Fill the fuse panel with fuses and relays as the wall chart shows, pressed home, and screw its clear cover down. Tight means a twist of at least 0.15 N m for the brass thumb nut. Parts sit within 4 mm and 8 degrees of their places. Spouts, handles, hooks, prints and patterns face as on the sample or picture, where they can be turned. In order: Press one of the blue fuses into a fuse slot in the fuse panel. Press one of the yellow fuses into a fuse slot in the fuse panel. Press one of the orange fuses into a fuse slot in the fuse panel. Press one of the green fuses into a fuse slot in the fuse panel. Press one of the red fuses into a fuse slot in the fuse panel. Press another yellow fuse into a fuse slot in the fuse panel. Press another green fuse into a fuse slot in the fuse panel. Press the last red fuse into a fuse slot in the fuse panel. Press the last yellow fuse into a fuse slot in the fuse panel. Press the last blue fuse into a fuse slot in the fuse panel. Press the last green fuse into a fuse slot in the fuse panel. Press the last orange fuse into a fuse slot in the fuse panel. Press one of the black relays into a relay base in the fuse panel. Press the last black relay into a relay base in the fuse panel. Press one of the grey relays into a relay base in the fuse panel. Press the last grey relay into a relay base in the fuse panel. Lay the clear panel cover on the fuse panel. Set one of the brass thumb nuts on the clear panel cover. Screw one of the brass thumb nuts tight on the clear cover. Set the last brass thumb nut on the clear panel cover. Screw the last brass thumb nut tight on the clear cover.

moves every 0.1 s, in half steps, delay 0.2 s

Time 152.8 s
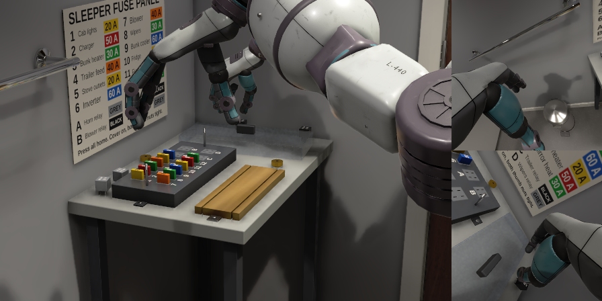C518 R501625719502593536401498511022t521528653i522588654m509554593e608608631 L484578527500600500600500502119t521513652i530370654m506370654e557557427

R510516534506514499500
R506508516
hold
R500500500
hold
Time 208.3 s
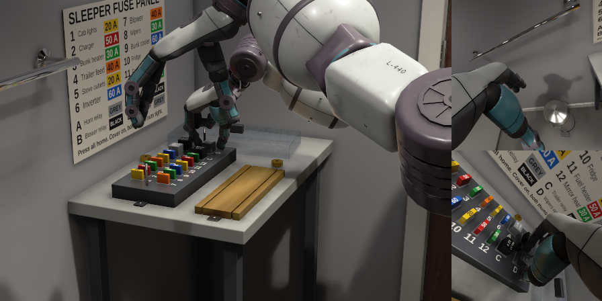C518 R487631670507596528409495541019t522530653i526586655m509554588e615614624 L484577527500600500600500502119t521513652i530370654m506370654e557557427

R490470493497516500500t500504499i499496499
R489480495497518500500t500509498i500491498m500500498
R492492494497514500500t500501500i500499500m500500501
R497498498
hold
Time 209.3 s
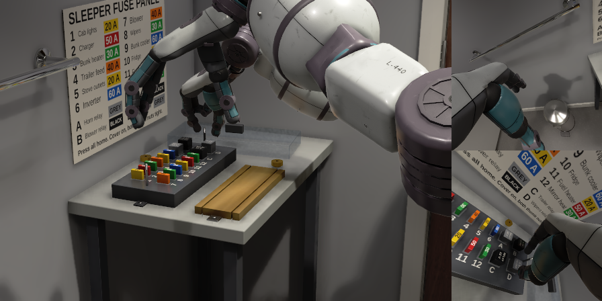C518 R485623668509596525415494553015t521533653i523583655m509554593e608613621 L484577527500600500600500502119t521513652i530370654m506370654e557557427

hold
hold
hold
Rt500499500i500501500
Rt500494501i500507501m499500504
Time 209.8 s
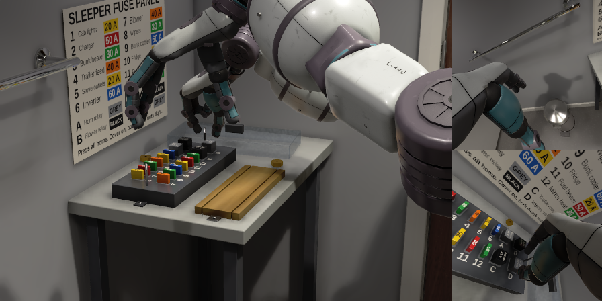C518 R485623668509596525415494553015t521533653i523583655m509554593e608613621 L484578527500600500600500502119t521513652i530370654m506370654e557557427

Rt500481503i500521503m499502523
Rt500467501i507534501m498534551
Rt501465498i510534497m497559553
Ri509523496m501568531
Rt500485497m503543508
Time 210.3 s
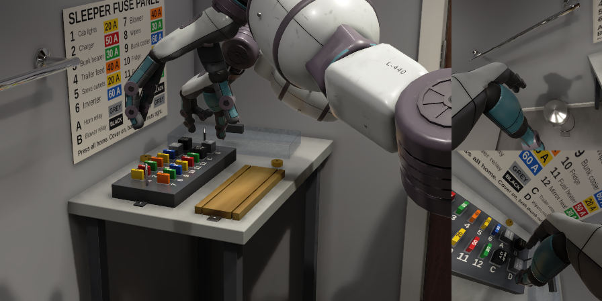C518 R485623668509596525415494553050t521513656i524606658m507560623e608613621 L484578527500600500600500502119t521513652i530370654m506370654e557557427

Ri502504499m503520500
hold
hold
R502492511497512500500t500502501i500496501m500499500
R504482522496526502500t500505502i500492501m500495500
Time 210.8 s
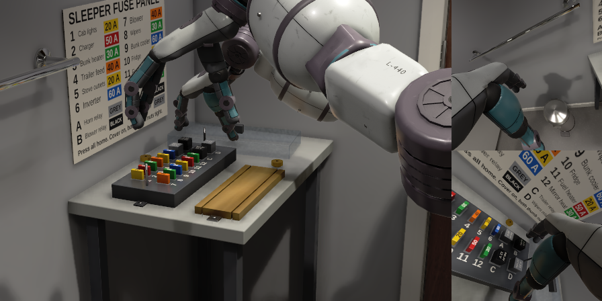C518 R485623668509596525415494553119t521486652i534630654m509629655e608613621 L484578527500600500600500502119t521513652i530370654m506370654e557557427

R510480531493536503500t500508502i500490501m500492500
R514488535493538503500t500510501i500490500m500490500
R519492538494538505500t500510500i500491500m500489500
R521494540494538505500t500510500i500491500m500489500
R524498542495538504500t500509500i500490500m500489500
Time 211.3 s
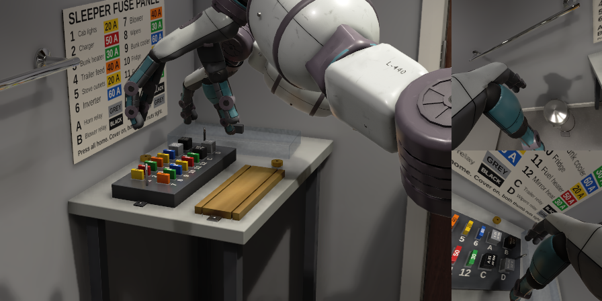C518 R487620674512598518429496570104t521495654i534618655m509621655e603611618 L484578527500600500600500502119t521513652i530370654m506370654e557557427

R523498541497538505500t500509500i500490500m500490500
R524502539497538505500t500509500i500490500m500490500
R525502537495540507500t500509500i500490500m500490500
R525504537497540505500t500509500i500489500m500489500
R525504537498538506500t500509500i500489500m500489500
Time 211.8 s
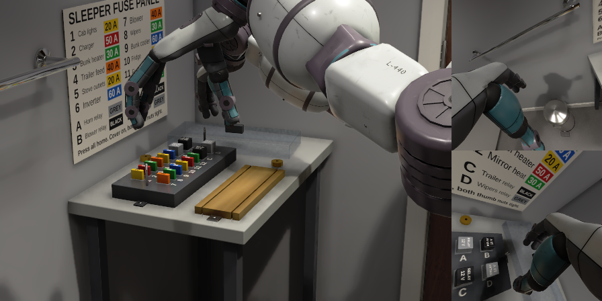C518 R493620683511599509456497590072t521510654i534602655m509604655e598610616 L484578527500600500600500502119t521513652i530370654m506370654e557557427

R525504537498538506500t500509500i500493500m500489500
R526506539500538507500t500509500i500494500m500494500
R526506536500538507500t500510500i500495500m500494500
R529508535500538507500t500502499i500496499m500497499
R527508534500538507500t501508498i500494498m500493498
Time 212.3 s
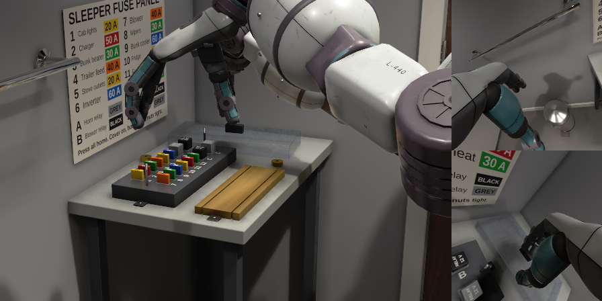C518 R499621693507600502489499599043t521524654i534587655m509588655e594608614 L484578527500600500600500502119t521513652i530370654m506370654e557557427

R527510534500538507500t500503500i500499500m500499500
R524510532501534506500t500504500i500499500m500499500
R520508527501528506500t500510498i499496499m500496499
R511504515500518503500t499500500i500501500m500501500
Ri500503501
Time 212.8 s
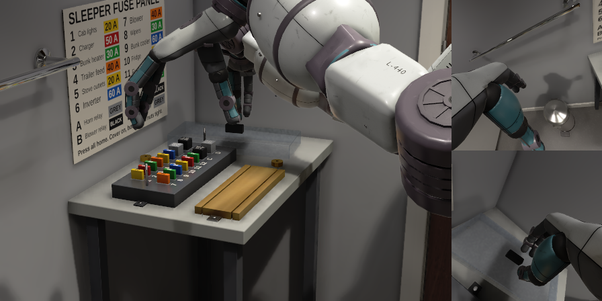C518 R506623701500600500522500598030t522532653i534582654m509583654e591606613 L484578527500600500600500502119t521513652i530370654m506370654e557557427

hold
R501500498
hold
R496504502
R484510506
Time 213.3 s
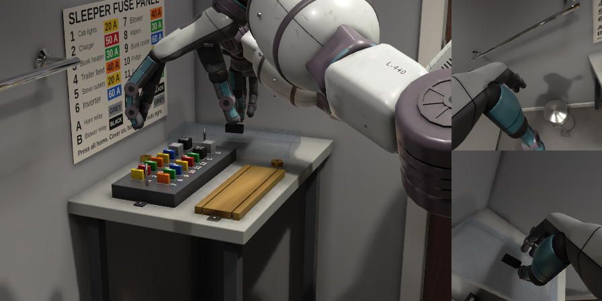C518 R507624703499600500530501596030t521533653i533583655m509583654e590606613 L484578527500600500600500502119t521513652i530370654m506370654e557557427

R477518508500498500500
R475522507
R484524506t500504500i500496500m500497500
R490522503t501502500i500499500m500500501
R496522502t501509498i500496499m500497499
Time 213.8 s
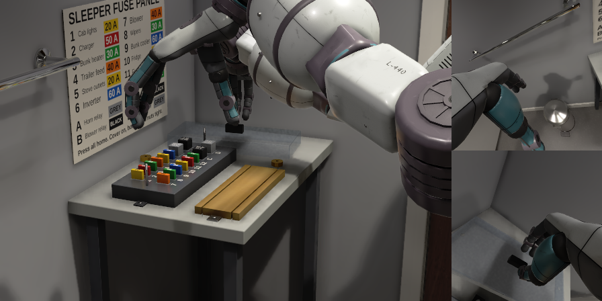C518 R503627704499600500529501596030t521533653i533583655m509583654e588604614 L484578527500600500600500502119t521513652i530370654m506370654e557557427

R500522500t500502500i500498500m500498500e509504504
R500516500t500503500i500498500
R502508501t501508498i500495499m500496499
Rt502518495i499490497m500491497
Rt501512497i499494498m500494498
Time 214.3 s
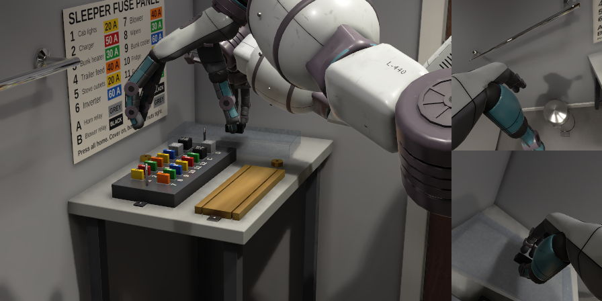C518 R502632705499600500529501596021t522538653i533579655m509580654e589604615 L484578527500600500600500502119t521513652i530370654m506370654e557557427

Rt501511496i499494498m500495498
Rt501511496i499493498
Rt501513496i499491498m499493498
hold
Rt501514496
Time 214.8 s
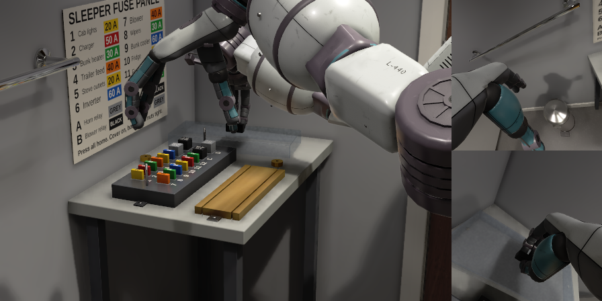C518 R502632705499600500529501596010t522545651i533575653m509576653e589604615 L484578527500600500600500502119t521513652i530370654m506370654e557557427

Rt501515495i499491497m500493497
hold
hold
hold
R500498500
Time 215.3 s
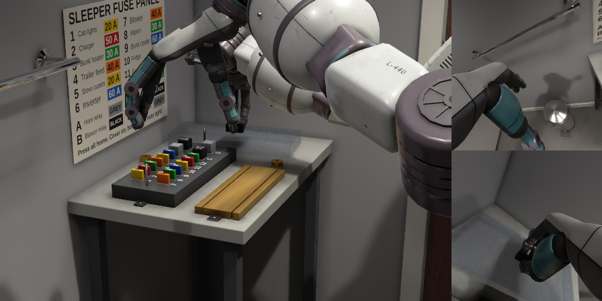C518 R502632705499600500529500596010t522544652i533574654m509575653e589604615 L484578527500600500600500502119t521513652i530370654m506370654e557557427

hold
hold
R500480500
R503460500501498498500
R514440498500486500500
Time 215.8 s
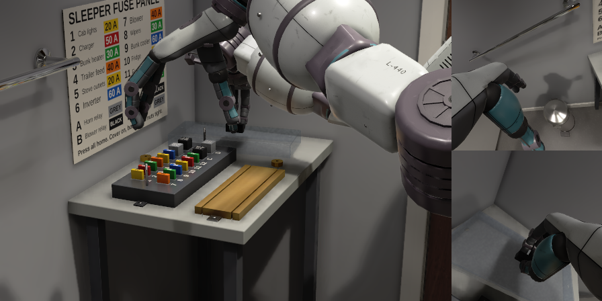C518 R502632705499600500529501596010t522544652i533574654m509575653e589604615 L484578527500600500600500502119t521513652i530370654m506370654e557557427

R527432493500474500500
R536430481500466500500
R529430467500462500500
R514442449500460500500
R498452437500458500500
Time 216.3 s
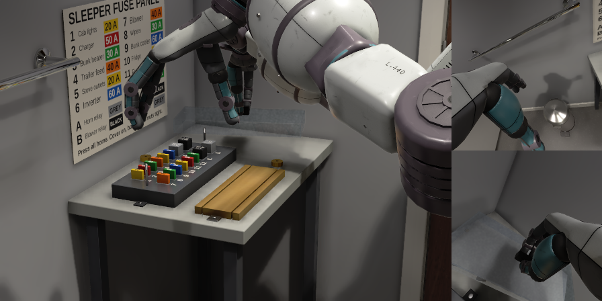C518 R506619703499600500514500599010t522544652i533574654m509575653e593607616 L483578527500600500600500502119t521513652i530370654m506370654e557557427

R484464430498458499500
R474472427498460499500e515510493
R466480427498460499500
R462486426497460500500
R458492428497458500500
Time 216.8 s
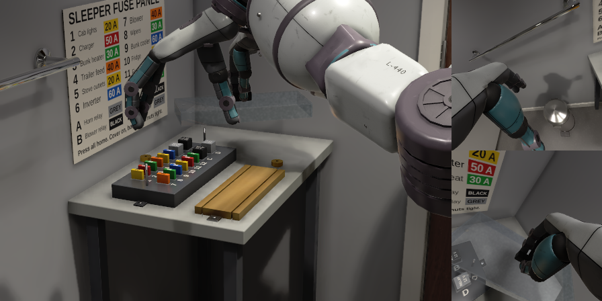C518 R506607688499600501478499598010t522544652i533574654m509575653e600611613 L483578527500600500600500502119t521513652i530370654m506370654e557557427

R454496427497458500500
R450498430499460502500
R447500433499460502500
R445504436499458502500
R444506438497458500500
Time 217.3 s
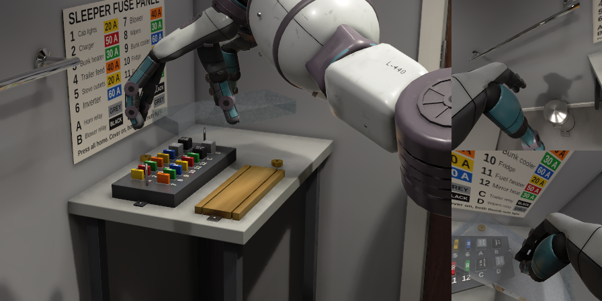C518 R495605670499600500445499584010t522544652i533574654m509575653e601612611 L484578527500600500600500502119t521513652i530370654m506370654e557557427

R440508440497460500500
R437508443499460502500
R435512446499460502500
R437516450499460502500
R451534462499470502500
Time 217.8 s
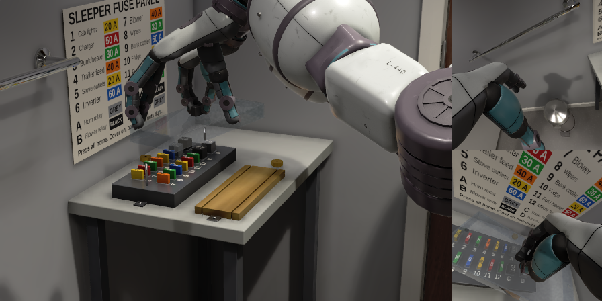C518 R481607654499600500419499559010t522544652i533574654m509575653e597611611 L484578527500600500600500502119t521513652i530370654m506370654e557557427

R467550477499480502500
R485552490
R492540497
R500522500499500502500
hold
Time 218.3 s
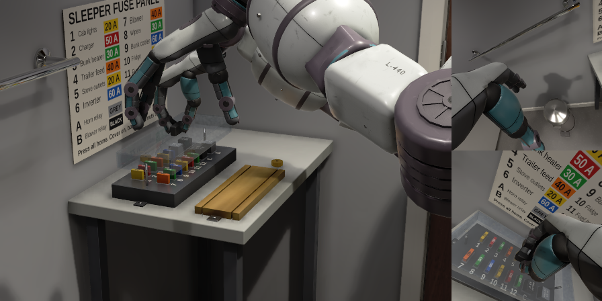C518 R470616646500600500408499539010t522544652i533574654m509575653e596610611 L483578527500600500600500502119t521513652i530370654m506370654e557557427

hold
hold
hold
R499502502499502502500t502516495
R500506503499504502500
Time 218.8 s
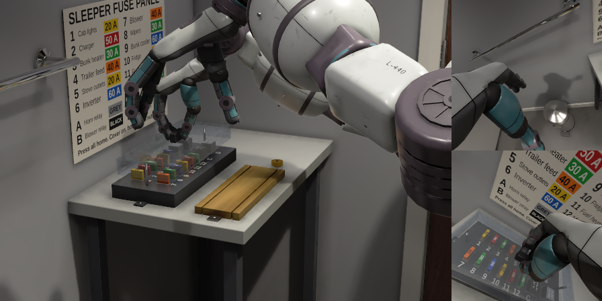C518 R470619646499600500408499539010t522544652i533574654m509575653e597610611 L484578527500600500600500502119t521513652i530370654m506370654e557557427

R500508503
R502508501
R500504500499498502500
R500502500
R500500500500500500500
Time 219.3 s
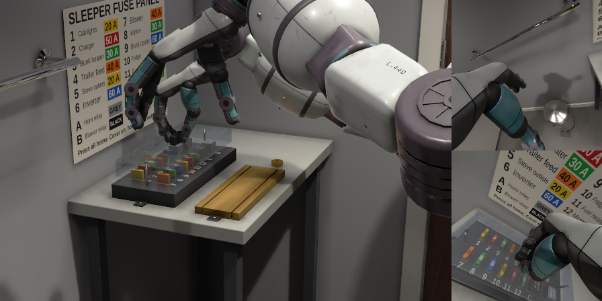C518 R470621646498600499409499541010t522545652i533574654m509575653e598611610 L484578527500600500600500502119t521513652i530370654m506370654e557557427

R500502500500504500500
hold
R500504500502500501500
R500506500
R503510500
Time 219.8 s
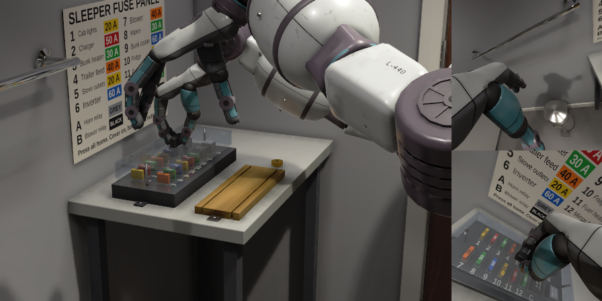C518 R470622646498600499409499541010t522545652i533574654m509575653e598611610 L484578527500600500600500502119t521513652i530370654m506370654e557557427

R503512500
R500510500
R500506500
hold
hold
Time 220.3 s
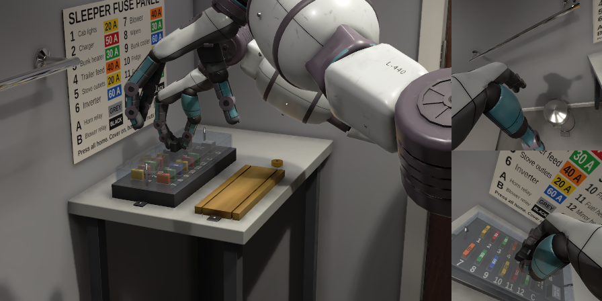C518 R470624646497600499409498541010t522545652i533574654m509575653e599612610 L484578527500600500600500502119t521513652i530370654m506370654e557557427

R500502500
hold
Rt501508498i499495499m500496499
Rt501500500i500499500m500499500
R500504500t500499500i500501500m500501500
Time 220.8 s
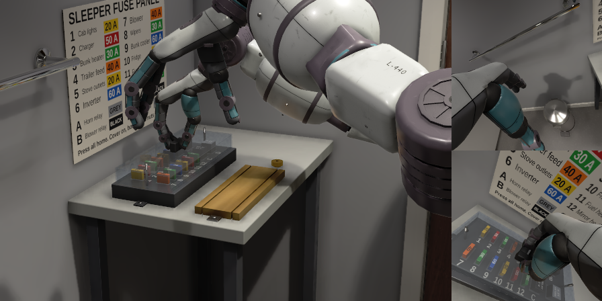C518 R470624646497600500409498541009t522545652i533574654m509575653e599612610 L484578527500600500600500502119t521513652i530370654m506370654e557557427

R500504500
Rt500500499i500501500m500501500
Rt500499500i500501500m500501500
Rt500496500i500505500m500505500
Rt500495501
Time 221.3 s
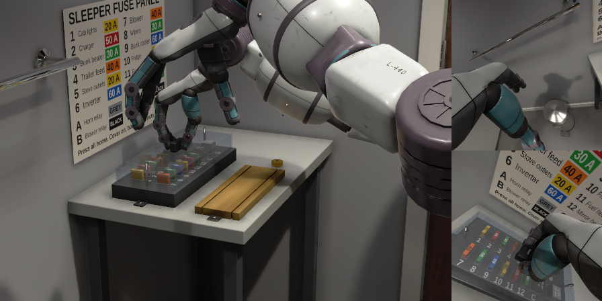C518 R470624646497600500409498541013t522543652i534576654m509577653e599612610 L484578527500600500600500502119t521513652i530370654m506370654e557557427

Rt500495500m500502500
Ri500500499
R500494500i500499500m500499500
R500478500
R500466500t500498501
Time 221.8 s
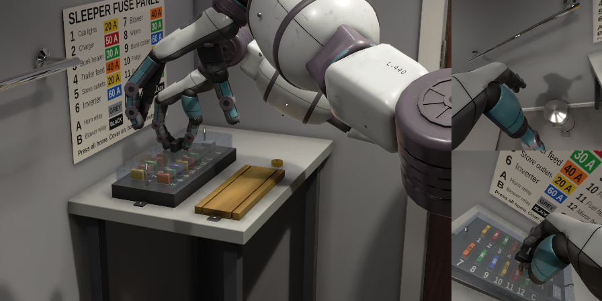C518 R470624646497600499409498541021t522539652i534580654m509580653e599612610 L484578527500600500600500502119t521513652i530370654m506370654e557557427

R500464500i500501500m500501500
R500476500t499498501i500502500m500502501
hold
Rt500498501
hold
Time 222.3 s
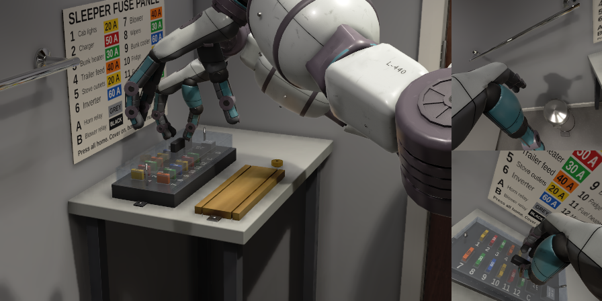C518 R471618646497600500409498541025t522536653i534581654m509581654e598611610 L484578527500600500600500502119t521513652i530370654m506370654e557557427

hold
Ri500501501
Rt500495501i500507502m499496497
Rt499481502i496523503m498481483
Rt500468501i495535501m498472460
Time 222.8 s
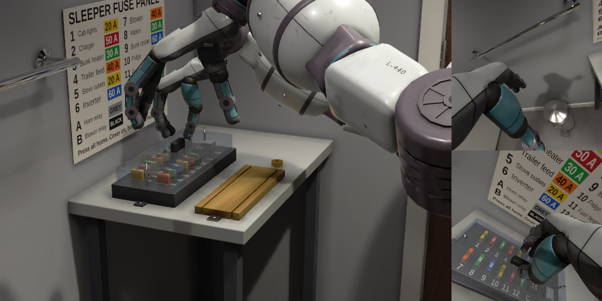C518 R470618646497600500409498541029t522533654i534583655m509582654e597611610 L484578527500600500600500502119t521513652i530370654m506370654e557557427

Rt500464499i491535497m500480449
Rt501472496i493523495m501493465
Rt500484497i494511496m501499485
Rm501500494
Rm500501495
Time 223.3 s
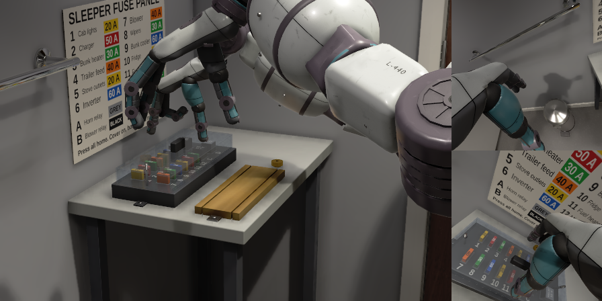C518 R470618646497600499409498541076t521494653i525626654m508553600e597611610 L484578527500600500600500502119t521513652i530370654m506370654e557557427

hold
hold
R491496509503486500500t500501500i499498500
R484492518506472499500t500504501i499494500
R479490526507464497500t500507501i499493500
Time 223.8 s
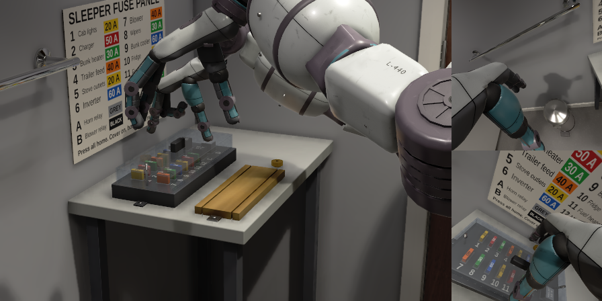C518 R470618646497600499409498541083t521487652i522626654m508554593e597611610 L484578527500600500600500502119t521513652i530370654m506370654e557557427

R479494529507462497500t500510501i500494499
R479496529507462497500t500511500i500495498
R477498528508462499500t500510500i500494499
R479500526507462500500t500510500i500492500
R477504528509462501500t500510500i500490500
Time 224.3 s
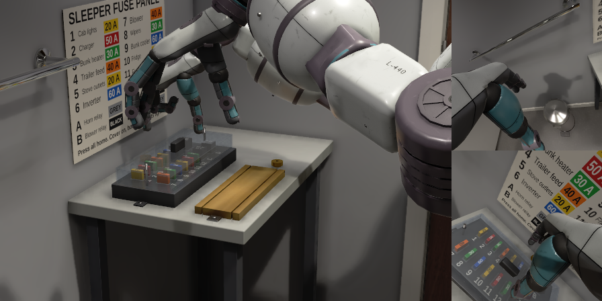C518 R466616652499600506401498513065t521498653i521613655m508554593e594605622 L484578527500600500600500502119t521513652i530370654m506370654e557557427

R479504529508462503500t500511500i500490500
R479508529508462503500t500511500i500490500
R480508528506462502500t500510500i501490500
R479510526508462503500t500510500i500495500
R481512526508462503500t500509500i500495500
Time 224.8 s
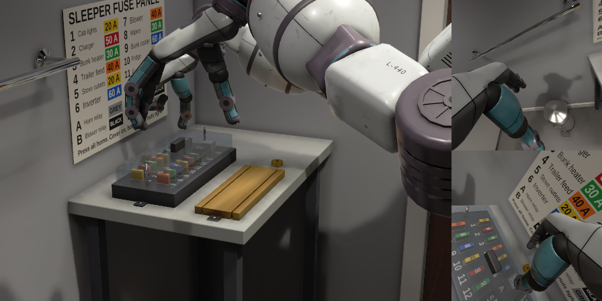C518 R459617660495599513403498476039t521516653i521597655m508554593e590596635 L484578527500600500600500502119t521513652i530370654m506370654e557557427

R483516524508462503500t500499500i500498500
R483518524507462505500t500502499i501493499m500500498
R483520524507462505500t500501500i500498500m501500500
R485522524507462505500t500501500i500499500
R487524522507462505500t500506500i500495500m500500499
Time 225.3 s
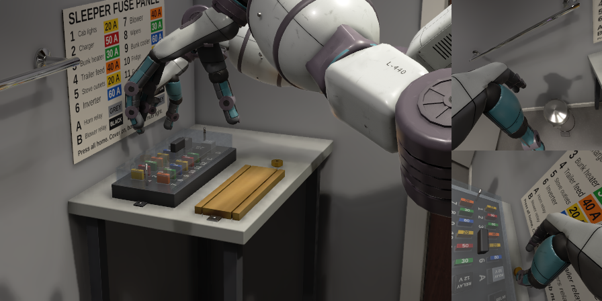C518 R455620666488598517415499448029t521523653i522591654m508554592e587590641 L484578527500600500600500502119t521513652i530370654m506370654e557557427

R489528519505462506500t500502500i500499500m500500501
R488528516505462506500t500503500i500497500m499500500
R490530515505462506500t500499500i500503500m500500501
R492530514507462507500
R493532513504464508500
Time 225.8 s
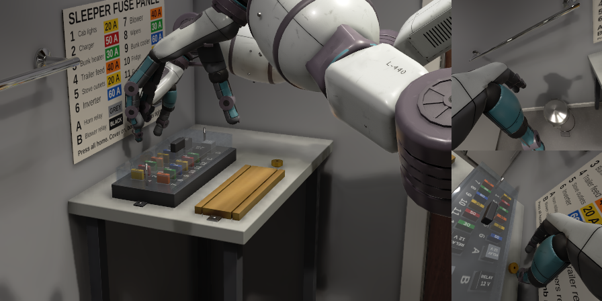C518 R451627671477596517437499423022t521528653i522587654m509554592e580582645 L484578527500600500600500502119t521513652i530370654m506370654e557557427

R496528509504468505500
R498516506502480504500
hold
hold
hold
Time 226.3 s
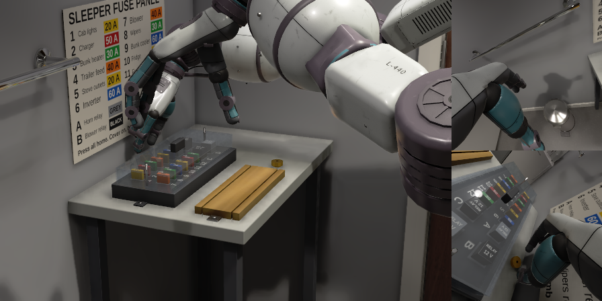C518 R449634673468594513461499408024t521527653i522589654m509554593e573573645 L483578527500600500600500502119t521513652i530370654m506370654e557557427

hold
R499512502
R497522500t500501500i500499500
R497526500t500503500i500496500
R498524499i500498500m500500499
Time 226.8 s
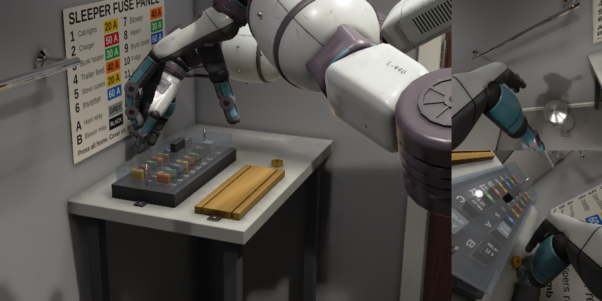C518 R449634674467594513461499408024t521527653i522590654m509554593e573573645 L484578527500600500600500502119t521513652i530370654m506370654e557557427

R500522500t500501500i499500500m500501500
R500518500t500499500i500501500
R500510500t500503500i500496500m500500499
Rt500501500i500499500m500500501
Rt500502500i500499500
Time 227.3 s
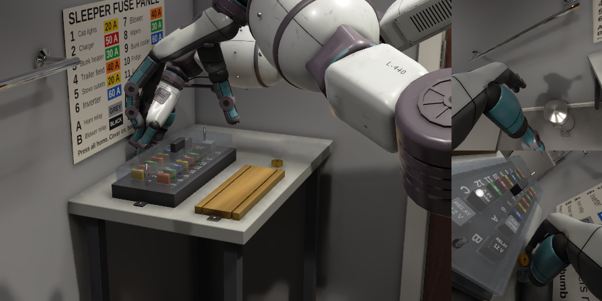C518 R448640674468594513461499408022t522529653i522588654m509555593e571571644 L484578527500600500600500502119t521513652i530370654m506370654e557557427

Rt501506499i501494499m500500499
Rt501510498i502490498m500499496
Rt501511498i502489498
Rm500500496
Rt500507499i501493499m500500496
